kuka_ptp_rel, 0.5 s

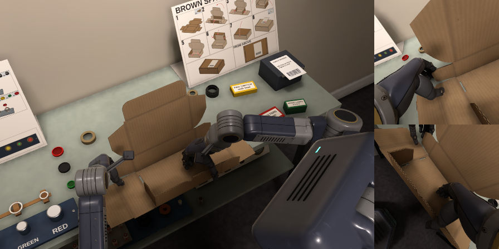R joints 34 73 -83 98 61 -78 41, 476 -66 827, -22 -3 -97, 90 39 -22, 86, tips 15 -5 124, 21 98 125, 4 95 124, -12 99 121, -28 98 105. L joints 39 48 -54 88 40 -73 31, 590 157 823, 1 -33 -95, -100 -2 0, 36, tips 15 -21 124, 21 -72 125, 4 -72 125, -12 -73 122, -28 -75 109. Torso joints 468. Base. Camera -47 258 1758, 57 -31 -76, -50 -87 -2

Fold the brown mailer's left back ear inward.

R: GRIP(96.0)
L: PTP_REL {A1 5.88, A2 -7.24, A3 -1.18, A4 13.49, A5 -1.12, A6 -5.11, A7 3.18}
L: GRIP(37.0)
